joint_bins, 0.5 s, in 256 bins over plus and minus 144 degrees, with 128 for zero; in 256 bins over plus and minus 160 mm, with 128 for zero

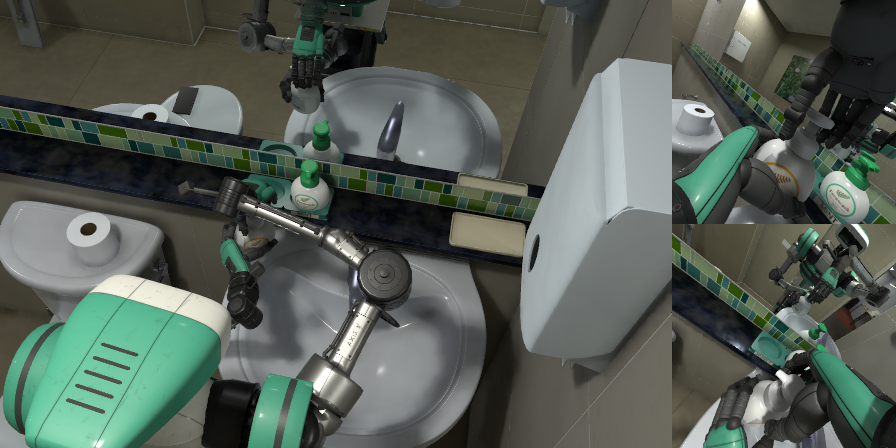R joints 113 26 -93 102 72 -84 79, 499 1 1152, 0 0 -100, 100 -3 0, 68, tips 14 6 125, 22 88 125, 4 89 126, -12 86 122, -28 90 109. L joints 30 8 -59 112 -54 -93 134, 506 -4 1082, 92 -27 -29, -33 -92 -21, 72, tips 14 0 125, 21 -89 126, 4 -87 125, -13 -86 121, -27 -87 110. Torso joints 314. Base. Camera -324 -346 2310, 58 11 -80, 20 -98 1

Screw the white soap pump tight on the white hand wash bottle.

120 136 135 125 144 144 74 178 128 128 128 128 128 128 128 128 128 128 128 128 128 128 128 127 140 131 137 142 144 127 153 128 128 128 128 128 128 128 128 128 128 128 128 128 128 128 128 128 128 128
